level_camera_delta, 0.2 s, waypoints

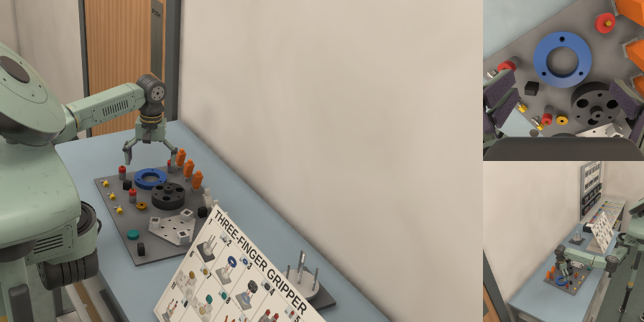R -195 935 1481, 0 100 -1, 100 0 -3, 120. Base. Camera 1014, 5 52 85, 100 -9 0

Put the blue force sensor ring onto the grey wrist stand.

R499522509502500500500 B500500500
